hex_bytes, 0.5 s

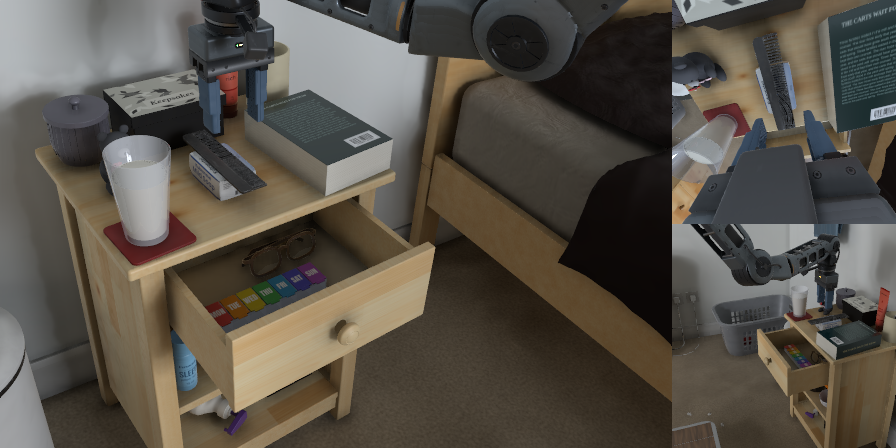R -108 442 823, 0 100 0, 81 0 58, 55. Camera 1138, 4 60 80, 100 -6 0

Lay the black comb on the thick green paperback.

82F80081C800800800734
